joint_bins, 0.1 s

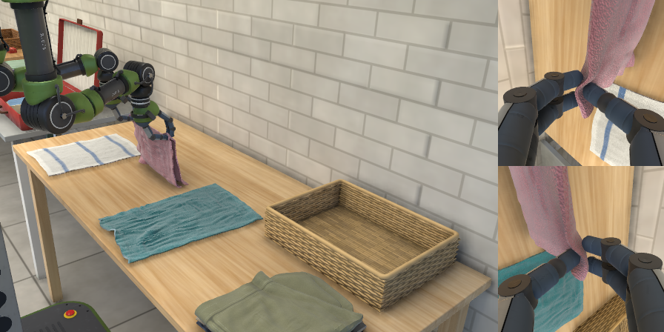R joints -21 -5 107 0 -103 22, 489 -96 200, 63 0 -78, 78 -1 63, 1, tips 0 -9 145, 12 9 147, -12 10 147. L joints -13 -8 109 0 -102 13, 491 146 200, 64 0 -77, -77 0 -64, 0, tips 0 10 144, 12 -7 147, -12 -6 146. Torso joints 820. Base. Camera -275 -1472 777, 58 71 -41, 78 -63 2

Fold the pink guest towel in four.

125 123 129 126 133 131 0 128 128 128 128 128 128 128 128 128 127 124 128 128 132 129 0 128 128 128 128 128 128 128 128 128 128 128 128 128
